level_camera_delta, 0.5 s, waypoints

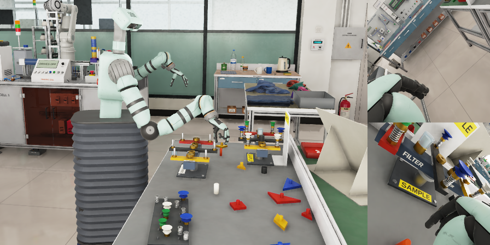R 182 509 1771, 0 100 -1, 79 0 -62, 25, tips 13 13 104, 13 65 105, 5 36 62. L -30 343 2517, 0 100 0, -100 0 3, 81, tips 13 10 103, 18 -89 104, 3 -90 105. Base. Camera 1382, 0 23 97, 100 -1 0

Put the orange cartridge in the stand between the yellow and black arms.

R501514503501500500492t500506500i500495500m500501500 L500500500500500500500 B500500500
